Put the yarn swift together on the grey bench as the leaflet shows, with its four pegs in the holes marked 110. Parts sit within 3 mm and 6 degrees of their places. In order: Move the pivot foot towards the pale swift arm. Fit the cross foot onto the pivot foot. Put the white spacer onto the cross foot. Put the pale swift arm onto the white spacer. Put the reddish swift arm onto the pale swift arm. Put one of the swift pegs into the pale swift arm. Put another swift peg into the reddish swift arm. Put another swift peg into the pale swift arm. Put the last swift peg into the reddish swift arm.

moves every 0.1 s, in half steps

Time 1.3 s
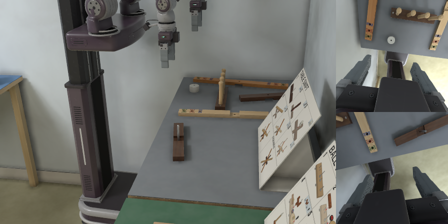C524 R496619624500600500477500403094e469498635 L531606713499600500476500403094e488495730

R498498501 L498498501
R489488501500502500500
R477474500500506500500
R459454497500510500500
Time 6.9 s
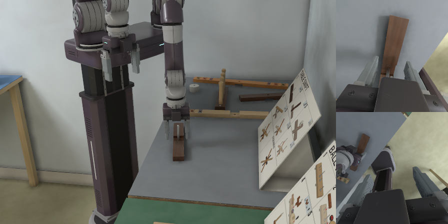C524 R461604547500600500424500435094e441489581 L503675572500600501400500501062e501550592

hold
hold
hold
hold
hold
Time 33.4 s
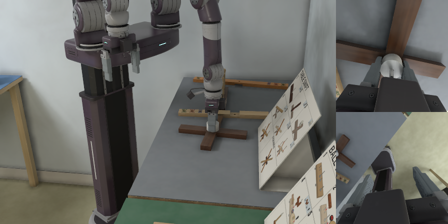C524 R461604547500600500424500435094e441489581 L538679597500600500477500403047e532552608

hold
L499502502
hold
L498492501
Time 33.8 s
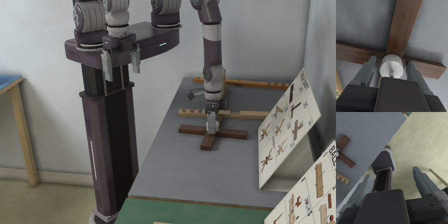C524 R461604547500600500424500435094e441489581 L538679597500600500477500403072e532553608

L498472501
L505448504
L532440511500496500500
L562448522500492500500
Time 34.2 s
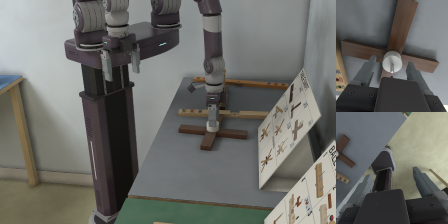C524 R461604547500600500424500435094e441489581 L541671598500600500478500403072e532545611

L586472547500492500500
L599496576500492500500
L595510598
L585516609502496499500
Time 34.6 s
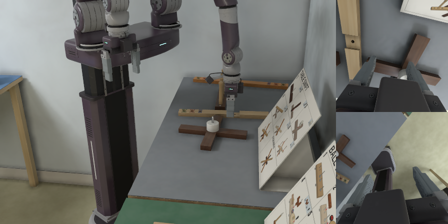C524 R461604547500600500424500435094e441489581 L559668611499600499483499402072e546543623

L578520614
L571520608
L555524586501498498500
L536524558
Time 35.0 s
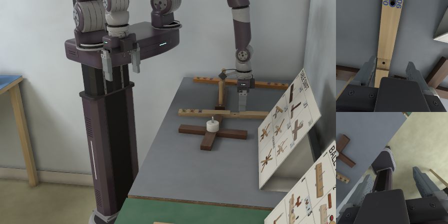C524 R461604548500600500424500435094e441489581 L573673632499600499484499401072e558547639

L518516530
L505506512502500499500
hold
hold
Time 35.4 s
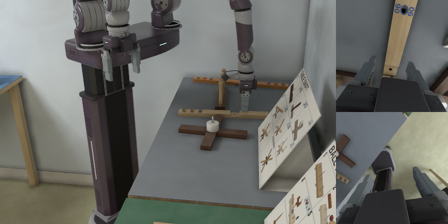C524 R461604547500600500424500435094e441489581 L576675636500600500484500401072e560550642

L496510499500500500490
L497522497
L497528497
L499528498
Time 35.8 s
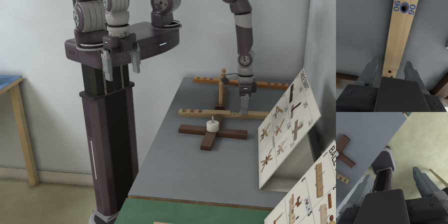C524 R461604548500600500424500435094e441489581 L575679635500600500484500401062e560553641

L498526499
L498522501
L498514501
hold
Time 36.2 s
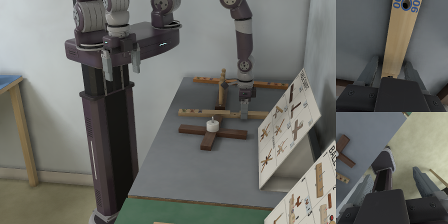C524 R461604548500600500424500435094e441489581 L575684635500600500485500401062e561558641

hold
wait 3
L496498499
hold
hold
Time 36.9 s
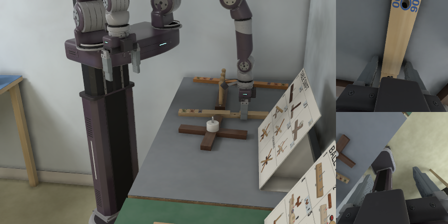C524 R461604548500600500424500435094e441489581 L575684635500600500485500401062e561558640

hold
L499498502500500500460
L499498502500500500460
L498498501500500500460
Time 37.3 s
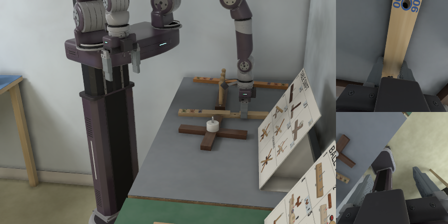C524 R461604548500600500424500435094e441489581 L575684635500600500484500401040e561558641

L498498499501500498490
L498490499501500498490
L499478502500500500490
L487460501500504500500
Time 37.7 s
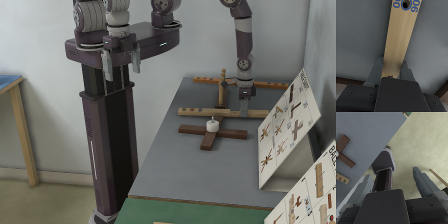C524 R461604547500600500424500435094e441489581 L575682635500600500484500401040e560556641

L465442498500508500500
L437428497500516500500
L413422492499522502500e438424491
L401424484501528502500e415430491
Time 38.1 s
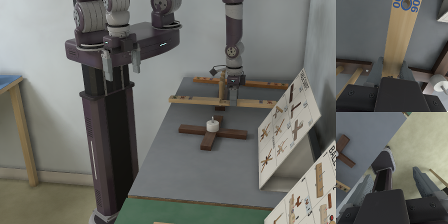C524 R461604548500600500424500435094e441489581 L561667633501600499472500404040e552542639

L399430475501534502500e403436489
Re504496495 L410442460501540502500e412448481
L425456441501544502500e426462467
L451472424501548502500
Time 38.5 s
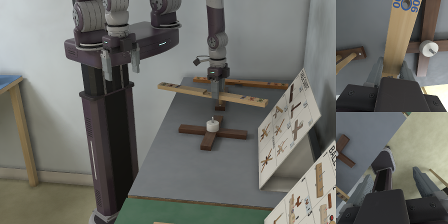C524 R461604548500600500424500435094e441489580 L544656624501600501445501417040e534531635

L476490410499552502500
L496504403499550502500
L511512401498548501500
L517518411498542501500
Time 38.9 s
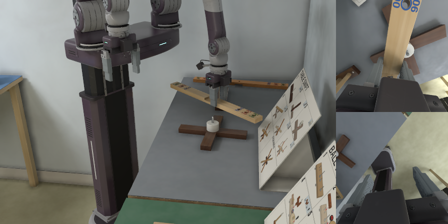C524 R461604547500600500424500435094e441489580 L545658604500600501419500442040e530533624

L517522432498532499500
L512520458498520499500
L505514483
hold
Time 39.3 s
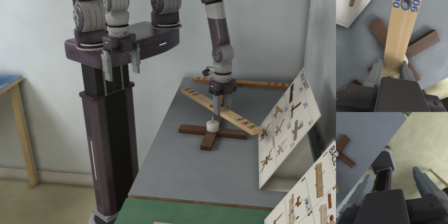C524 R461604547500600500424500435094e441488581 L547662596500600500412500452040e531539618

L499500502
hold
hold
hold
L491498489
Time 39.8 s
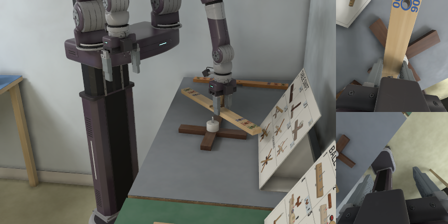C524 R461604547500600500424500435094e441488580 L547662596500600500412500452040e531540618

L484500477
L480500469
L482500470
L485502479
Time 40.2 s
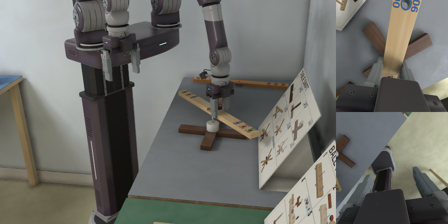C524 R461604547500600500424500435094e441488580 L544663590500600500412500452040e528541615

L491502487
L497504495
L498508501
L499512504
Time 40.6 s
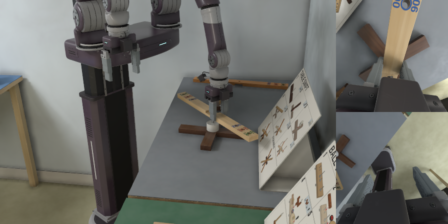C524 R461604547500600500424500435094e441488580 L542664589500600500412500452040e528543613

L499514502
L500522500
L500528500
L499526502
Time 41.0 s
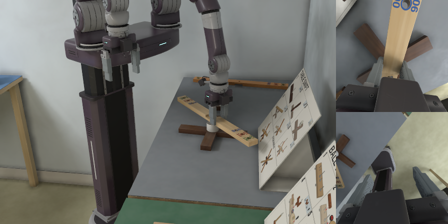C524 R461604547500600500424500435094e441488580 L542670589500600500412500452040e528547612

L499518502
L499508502
hold
hold
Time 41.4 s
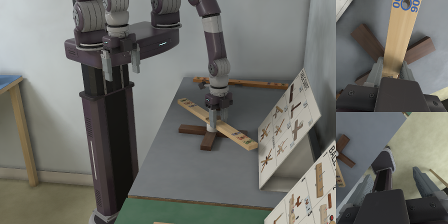C524 R461604547500600500424500435094e441488580 L542672589500600500412500452040e529550612

L499502502500500500522
hold
hold
hold
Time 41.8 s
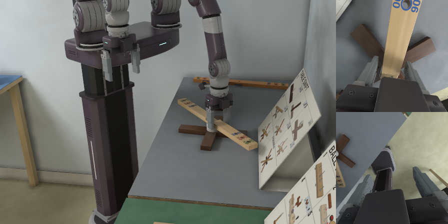C524 R461604547500600500424500435094e441489580 L543672588500600500412500452062e529550611

L497488503
L497472503
L505456518500496500500
L518444547500492500500
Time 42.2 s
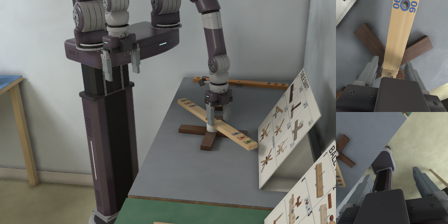C524 R461604547500600500424500435094e441488580 L542669589500600500412500452062e529545613

L531446580500486500500
L541454605500480500500
L547466619502478501500
L548476624502478501500
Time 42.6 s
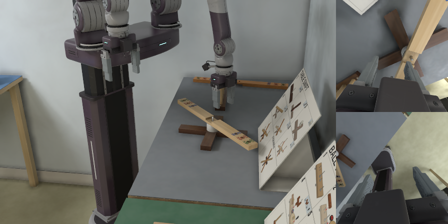C524 R461604547500600500424500435094e441489580 L549658606500600499418499442062e534534626

L548484626502478499500
L547490628502480499500
L546498630502482499500
L548506630502482499500
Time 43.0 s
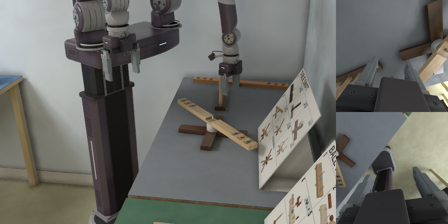C524 R461604547500600500424500435094e441489580 L560656635500600499429499430062e543530644

L546510630502482499500
L546514630502482499500
L546516630504482499500
L546520631504482501500
